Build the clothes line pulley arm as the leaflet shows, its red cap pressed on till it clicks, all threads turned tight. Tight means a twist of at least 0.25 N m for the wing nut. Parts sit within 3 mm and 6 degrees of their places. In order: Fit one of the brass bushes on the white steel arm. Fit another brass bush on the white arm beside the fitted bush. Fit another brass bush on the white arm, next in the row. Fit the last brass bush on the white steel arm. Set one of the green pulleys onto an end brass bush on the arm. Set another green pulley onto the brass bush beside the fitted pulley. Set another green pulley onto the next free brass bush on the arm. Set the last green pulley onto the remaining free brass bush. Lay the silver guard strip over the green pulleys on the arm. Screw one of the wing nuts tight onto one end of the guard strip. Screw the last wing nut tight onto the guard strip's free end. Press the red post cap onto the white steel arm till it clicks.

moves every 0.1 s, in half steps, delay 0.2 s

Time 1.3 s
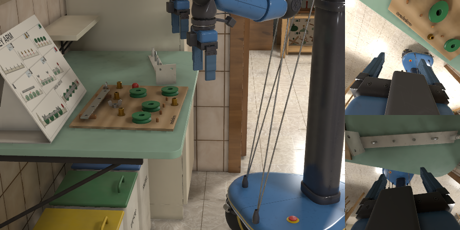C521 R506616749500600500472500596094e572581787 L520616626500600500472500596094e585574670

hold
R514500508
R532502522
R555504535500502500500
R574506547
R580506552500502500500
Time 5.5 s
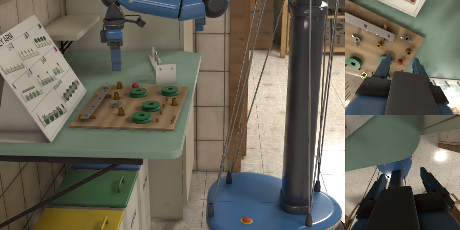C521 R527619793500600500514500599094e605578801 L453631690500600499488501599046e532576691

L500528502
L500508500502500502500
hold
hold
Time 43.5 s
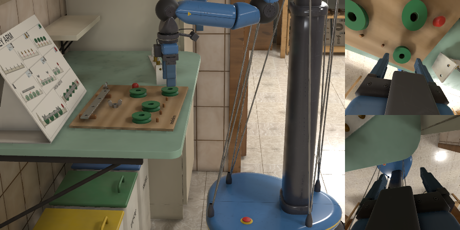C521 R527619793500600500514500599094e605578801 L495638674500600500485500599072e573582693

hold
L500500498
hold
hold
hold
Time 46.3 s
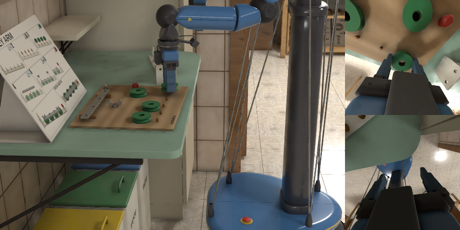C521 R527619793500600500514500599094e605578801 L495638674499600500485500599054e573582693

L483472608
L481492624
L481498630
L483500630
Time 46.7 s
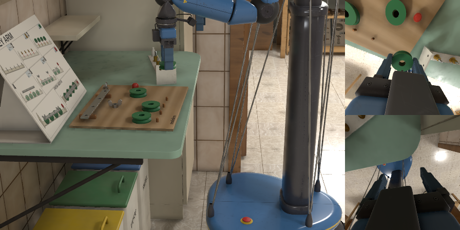C521 R527619793500600500514500599094e605578801 L493626692500600499485501599054e571582690

L483500628
L483502628
L481500630
L481500630
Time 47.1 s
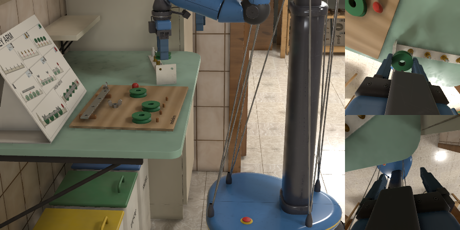C521 R527619793500600500514500599094e605578801 L489626720500600499485501599054e561582693

L481500630
L481500630
L483500628
L483510620
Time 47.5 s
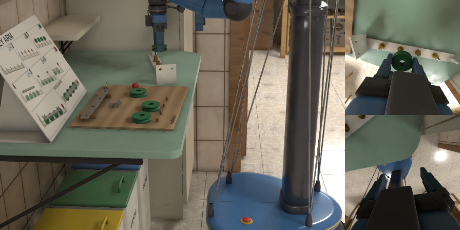C521 R527619793500600500514500599094e605578801 L485627752500600499485501599054e547580704

L485522606
L492534570
L496540532502500500500
L498526510
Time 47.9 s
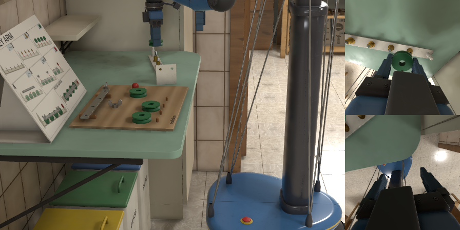C521 R527619793500600500514500599094e605578801 L482630773500600499485501599054e538574718

hold
L500500500
hold
hold
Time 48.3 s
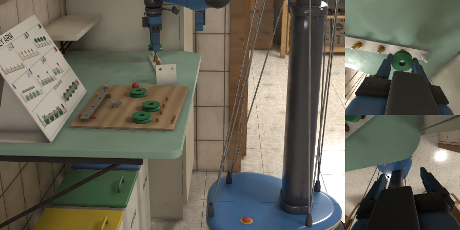C521 R527619793500600500514500599094e605578801 L481634775500600500485500599054e538574718

hold
L500510500
L500520500
L500524500
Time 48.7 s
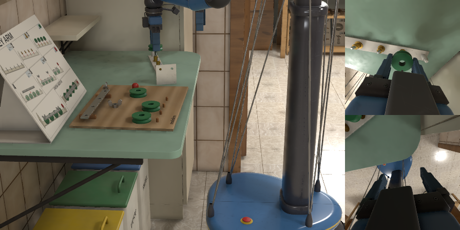C521 R527619793500600500514500599094e605578801 L481635775500600500485500599054e538574718

L500524500
L502526500
L502526500
L500524500
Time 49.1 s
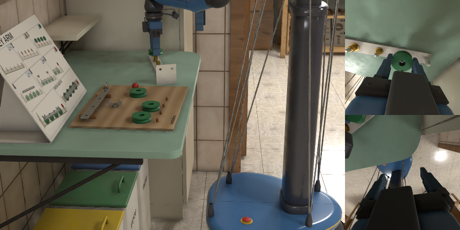C521 R527619793500600500514500599094e605578801 L481641775500600500485500599054e537573719

L500522500
L500512500
hold
hold
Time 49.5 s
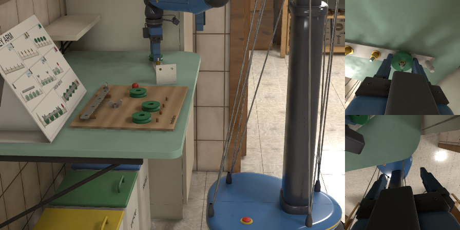C521 R527619793500600500514500599094e605578801 L482646775500600500485500599054e537573719

L500500500500500500510
L500500500500500500507
hold
hold
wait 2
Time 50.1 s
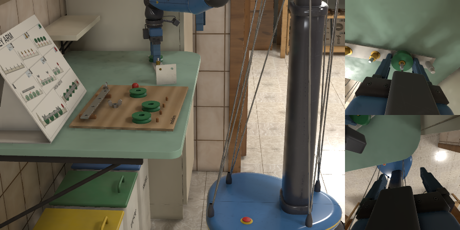C521 R527619793500600500514500599094e605578801 L482646775500600500485500599061e537573719

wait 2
L500476500
L500448496
L498422480
L496412458
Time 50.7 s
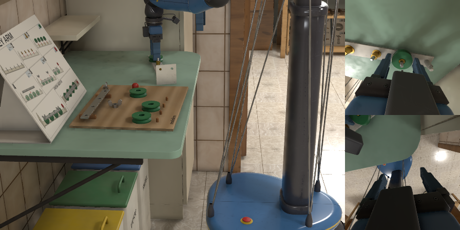C521 R527619793500600500514500599094e605578801 L481640775500600500485500599061e538574718

L490440420
L487476386500500500503
L487494370
L487500368498500498506
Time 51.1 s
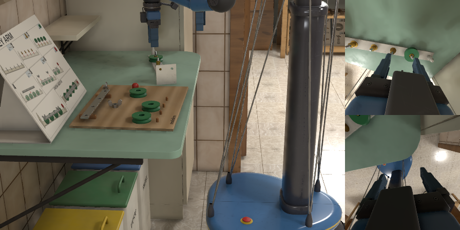C521 R527619793500600500514500599094e605578801 L479627755499600501485499599061e542577709

L487502368
L485502370
L485502370
L485500368500500500505
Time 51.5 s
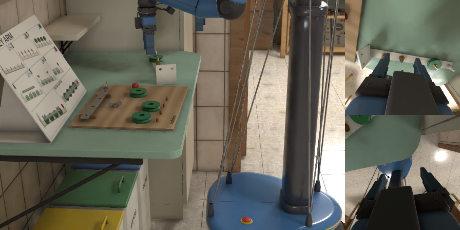C521 R527619793500600500514500599094e605578801 L476627726500600500485500599067e548580698

L487502366
L487502368
L485502370
L485504370
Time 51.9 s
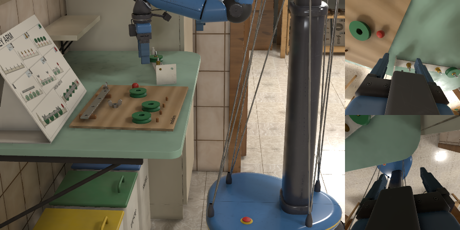C521 R527619793500600500514500599094e605578801 L473627701501600501485499599072e551581692

L487520380
L489536398
L492546436
L496546474
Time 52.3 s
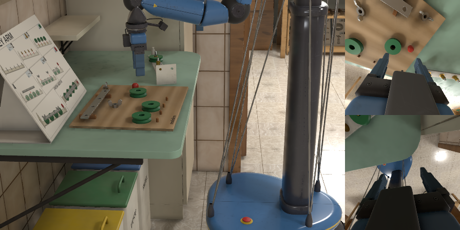C521 R527619793500600500514500599094e605578801 L470631675501600501485499599072e548581688

L500530492
L500508498498500502500
hold
hold
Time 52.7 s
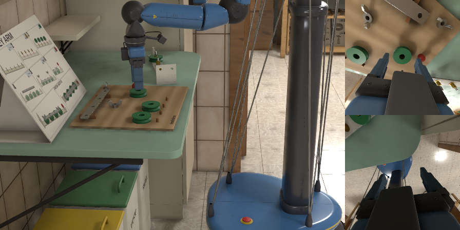C521 R527619793500600500514500599094e605578801 L469638672500600500485500599072e548581687

hold
L500516500
L500532500
L500536500
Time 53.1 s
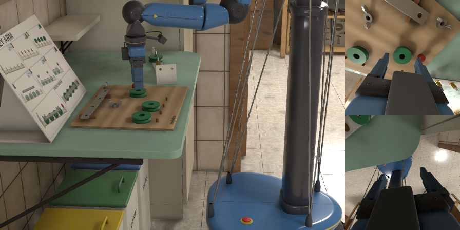C521 R527619793500600500514500599094e605578801 L470639672500600500485500599072e548581687

L500530500
L500518500
hold
hold
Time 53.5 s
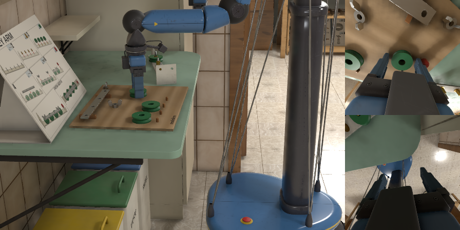C521 R527619793500600500514500599094e605578801 L470646672500600500485500599072e548581687

L500498500500500500477
hold
hold
hold
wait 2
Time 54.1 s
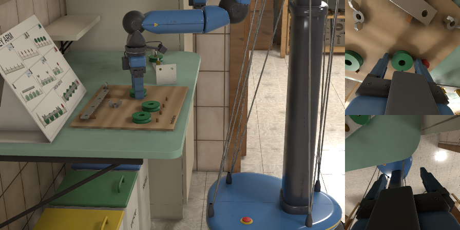C521 R527619793500600500514500599094e605578801 L469646672500600500485500599064e548581687

hold
hold
L500478500500500500493
L500450502
L504424516
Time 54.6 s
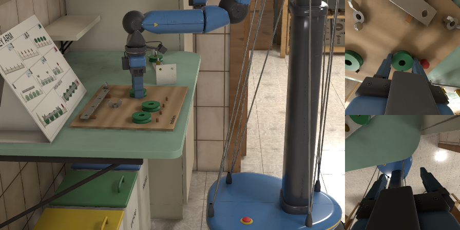C521 R527619793500600500514500599094e605578801 L469645672500600500485500599055e548581687

L508412536
L514436574500500498504
L517470610
L521492624
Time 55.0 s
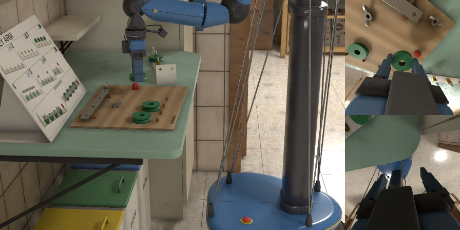C521 R527619793500600500514500599094e605578801 L470629678499600500484500599055e550581689

L523500626
L521500628
L521500628
L523502628
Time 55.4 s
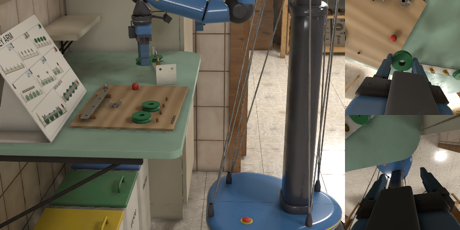C521 R527619793500600500514500599094e605578801 L475627705500600499485501599055e553581693

L523502626
L521500628
L521504626
L519520616
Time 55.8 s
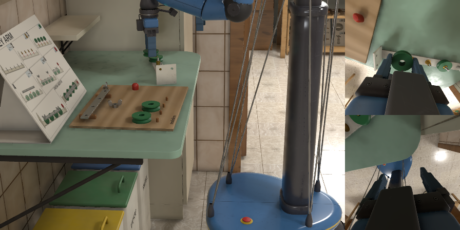C521 R527619793500600500514500599094e605578801 L480627732500600499485501599055e550581699

L515536598
L510544560
L504544524
L502528506
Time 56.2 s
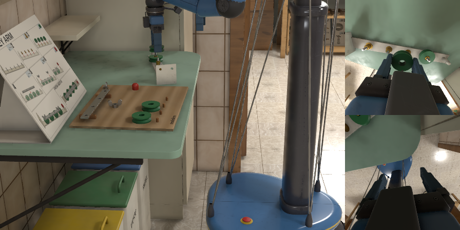C521 R527619793500600500514500599094e605578801 L484632756500600499485501599055e546579706

hold
hold
L500500502
hold
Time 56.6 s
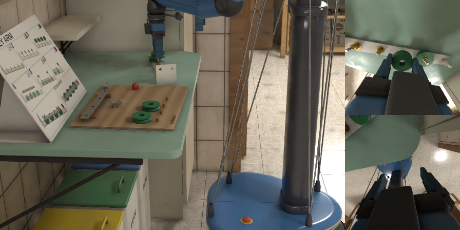C521 R527619793500600500514500599094e605578801 L485637757500600500485500599055e546579706

hold
hold
hold
L498504498
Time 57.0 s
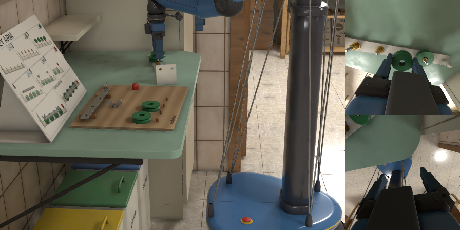C521 R527619793500600500514500599094e605578801 L485637757500600500485500599055e546579706

L498512500
L498522500
L500528500
L500530500
L500530500
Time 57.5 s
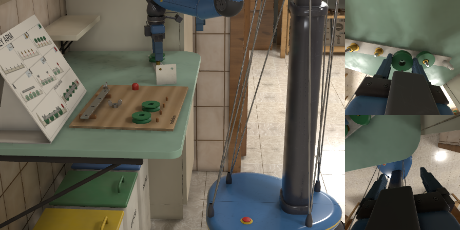C521 R527619793500600500514500599094e605578801 L484642757501600500485500599055e546579707

L500518500
hold
hold
L502500500500500500510
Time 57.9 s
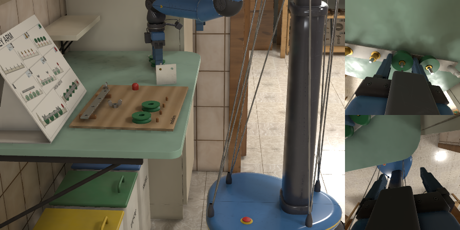C521 R527619793500600500514500599094e605578801 L484646757500600500485500599055e545579707

L502502500500500500507
hold
hold
L500498500
hold
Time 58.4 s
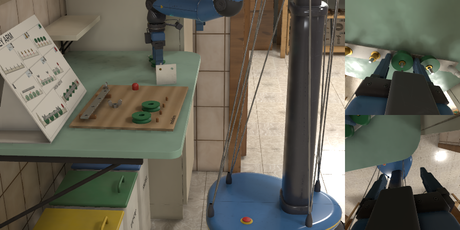C521 R527619793500600500514500599094e605578801 L484646757500600500485500599062e546579707

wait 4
L500476500
L500448496
L498422482
L498412458
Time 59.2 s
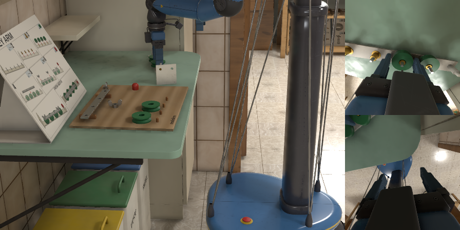C521 R527619793500600500514500599094e605578801 L484640757500600500485500599062e546579706

L498440420
L499476386
L497496370
L497500366498500500504
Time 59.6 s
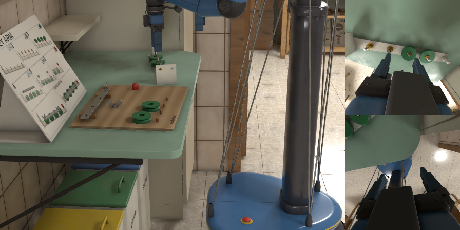C521 R527619793500600500514500599094e605578801 L484627744500600501485499599062e551581699

L497502368
L497502370498500500506
L497500368
L497500368498500500509
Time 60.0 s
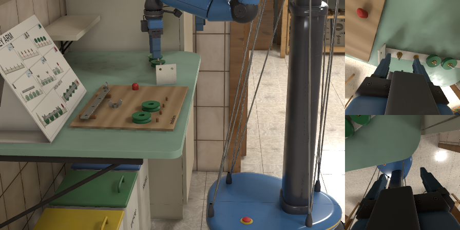C521 R527619793500600500514500599094e605578801 L483627715500600501485499599062e559582692

L497502368
L497502368
L497502366
L497502368
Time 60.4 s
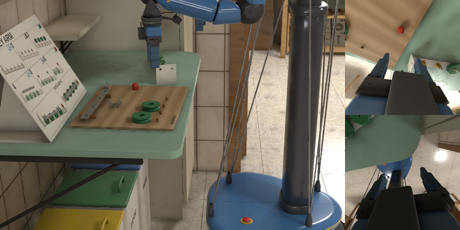C521 R527619793500600500514500599094e605578801 L482627686500600501485499599071e560582690

L495500368
L495504368
L497520378
L499538398
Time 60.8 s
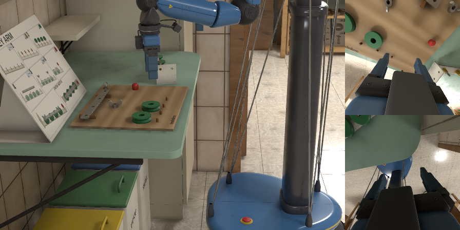C521 R527619793500600500514500599094e605578801 L481627654500600501485499599071e553581685

L500546436
L500544474
L500528494
hold
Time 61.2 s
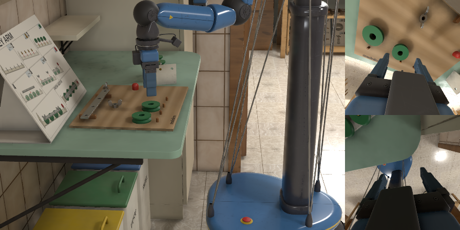C521 R527619793500600500514500599094e605578801 L481635639500600501485499599071e549580681

hold
hold
hold
L500516500
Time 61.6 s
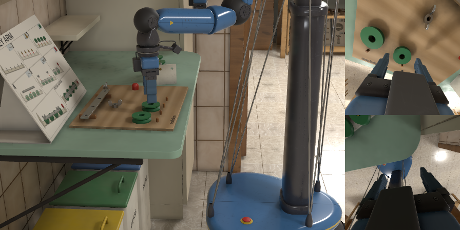C521 R527619793500600500514500599094e605578801 L481637639500600500485500599071e549580681

L502532500
L502536500
L500532500
L500518500
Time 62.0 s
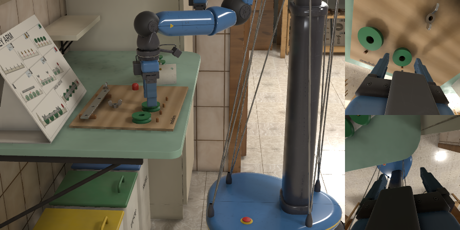C521 R527619793500600500514500599094e605578801 L481643639500600500485500599071e549580681

hold
L500500500
L500500500500500500478
hold
hold
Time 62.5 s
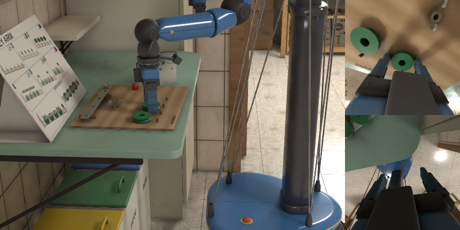C521 R527619793500600500514500599094e605578801 L481646639500600500485500599071e549580681

hold
hold
hold
hold
hold
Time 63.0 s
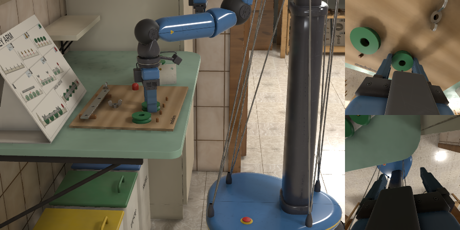C521 R527619793500600500514500599094e605578801 L481646639500600500485500599055e549580681

L500500500500500500493
L500500500500500500504
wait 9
L500476500
L500450502
L502424516
L504412536
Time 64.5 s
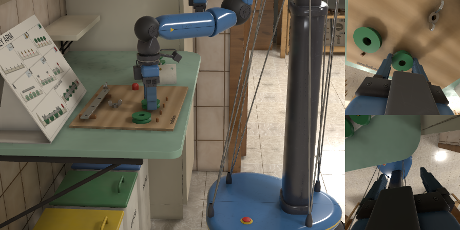C521 R527619793500600500514500599094e605578801 L481640639500600500485500599055e549580681

L506438576
L507472610
L507492626
L507498628
